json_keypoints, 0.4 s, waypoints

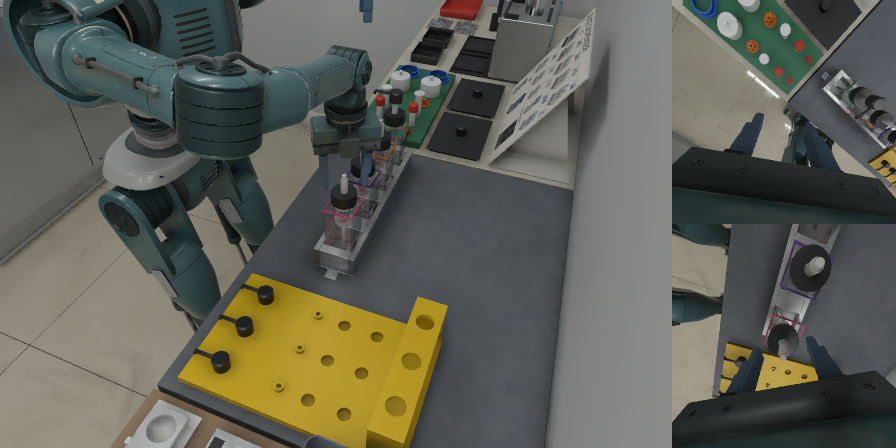R 369 -31 192, 0 0 -100, 85 52 0, 60. L 239 419 316, 1 1 -100, 47 -89 0, 56. Base. Camera 629 -689 740, -28 68 -68, 92 39 0
{"right": {"points": [369.3, -30.9, 311.7, 335.1, -52.3, 191.8, 403.2, -10.6, 191.5]}, "left": {"points": [237.7, 417.8, 436.2, 256.3, 385.2, 316.1, 221.1, 452.1, 316.3]}, "base": [0.0, 0.0, 0.000]}

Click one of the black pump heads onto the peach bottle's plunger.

{"right": {"points": [342.9, -83.5, 344.5, 321.0, -106.9, 224.6, 365.3, -60.8, 224.5]}, "left": {"points": [237.9, 417.5, 436.2, 256.5, 384.9, 316.1, 221.3, 451.9, 316.4]}, "base": [0.0, -0.3, 0.000]}
